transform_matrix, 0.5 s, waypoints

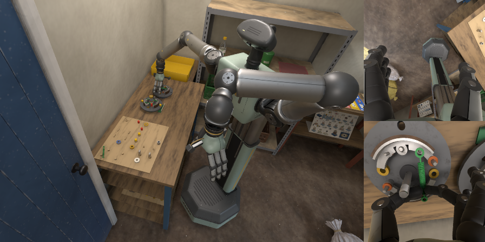R 152 -777 76, 5 7 -100, 71 70 8, 3, tips 0 -12 129, 23 82 143, 0 8 130, -23 83 143. L 493 265 546, 0 0 -100, 0 -100 0, 126, tips 0 76 145, 23 -74 147, 0 -74 147, -23 -74 147. Base. Camera 821 558 1135, -41 -59 -70, -86 51 8
right matrix: -0.707 0.705 0.053 0.152 0.707 0.704 0.066 -0.777 0.009 0.084 -0.996 0.076; gripper: 0.003; thumb: 0.000 -0.012 0.129; index: 0.023 0.082 0.143; middle: 0.000 0.008 0.130; ring: -0.023 0.083 0.143
left matrix: 1.000 0.000 -0.002 0.493 0.000 -1.000 0.001 0.265 -0.002 -0.001 -1.000 0.546; gripper: 0.126; thumb: 0.000 0.076 0.145; index: 0.023 -0.074 0.147; middle: 0.000 -0.074 0.147; ring: -0.023 -0.074 0.147
base: 0.000 0.000 0.000

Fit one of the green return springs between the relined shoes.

right matrix: -0.707 0.705 0.052 0.152 0.707 0.704 0.067 -0.776 0.011 0.084 -0.996 0.071; gripper: 0.000; thumb: 0.000 -0.010 0.127; middle: 0.000 0.004 0.129; ring: -0.023 0.083 0.142
left matrix: 1.000 0.000 -0.001 0.493 0.000 -1.000 0.000 0.265 -0.001 0.000 -1.000 0.546
